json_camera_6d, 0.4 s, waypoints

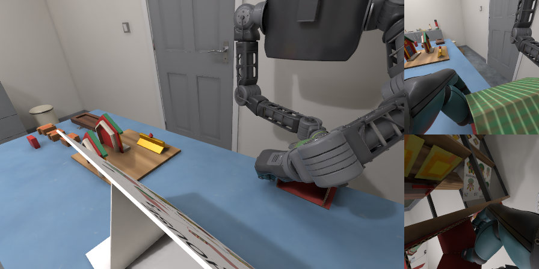R 352 84 535, -47 12 -87, 70 66 -29, 37, tips 15 20 124, 20 74 125, 4 71 125, -13 71 121. L 197 107 544, 33 57 75, 76 31 -57, 10, tips 15 -27 124, 16 -60 126, 6 -44 74, -10 -40 66. Base. Camera 397, -5 -87 -48
{"right": {"position": [0.352, 0.084, 0.535], "rotation": [-0.539, 0.746, 0.391, 0.697, 0.656, -0.289], "gripper": 0.037, "thumb": [0.015, 0.020, 0.124], "index": [0.020, 0.074, 0.125], "middle": [0.004, 0.071, 0.125], "ring": [-0.013, 0.071, 0.121]}, "left": {"position": [0.197, 0.107, 0.544], "rotation": [0.557, -0.762, 0.331, 0.761, 0.307, -0.572], "gripper": 0.010, "thumb": [0.015, -0.027, 0.124], "index": [0.016, -0.060, 0.126], "middle": [0.006, -0.044, 0.074], "ring": [-0.010, -0.040, 0.066]}, "base": [0.000, 0.000, 0.000]}

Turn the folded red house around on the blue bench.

{"right": {"position": [0.375, 0.067, 0.558], "rotation": [-0.540, 0.746, 0.390, 0.697, 0.656, -0.289], "gripper": 0.036, "thumb": [0.015, 0.020, 0.124], "index": [0.021, 0.073, 0.125], "middle": [0.004, 0.073, 0.125], "ring": [-0.013, 0.073, 0.122]}, "left": {"position": [0.198, 0.105, 0.544], "rotation": [0.567, -0.755, 0.329, 0.748, 0.305, -0.589], "gripper": 0.000, "thumb": [0.015, -0.037, 0.124], "index": [0.017, -0.051, 0.125], "middle": [0.006, -0.044, 0.075], "ring": [-0.010, -0.040, 0.065]}, "base": [0.000, 0.000, 0.000]}
